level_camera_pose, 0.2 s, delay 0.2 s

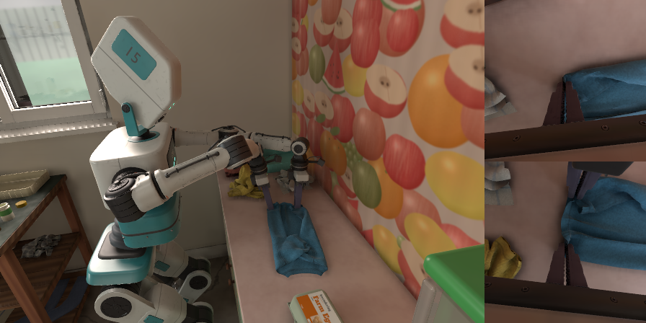R 67 685 998, 21 98 -5, 2 -5 -100, 5. L 180 684 997, -5 100 -5, 3 -5 -100, 5. Base. Camera 701, -3 43 90, 100 8 0
R517671500521598495502495400005 L545671499495600495503495400005 B500500500

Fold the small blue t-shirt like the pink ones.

R517668499522597493503492400000 L545668499496600492503492400006
